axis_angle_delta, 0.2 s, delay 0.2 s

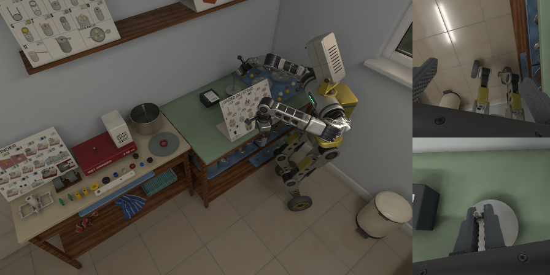R 460 -550 977, 44 -46 -77, -73 -68 -1, 9. L 490 232 1166, 0 0 -100, 0 -100 0, 110. Base. Camera 839 1038 2154, -6 -64 -76, -99 12 -3

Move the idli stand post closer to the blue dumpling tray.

right position: -6.6 -5.1 0.7; rotation: -0.03 -0.02 1.00 17.5; gripper: 0.0
left position: 0.0 -0.1 0.0
base: 0.0 0.0 0.0
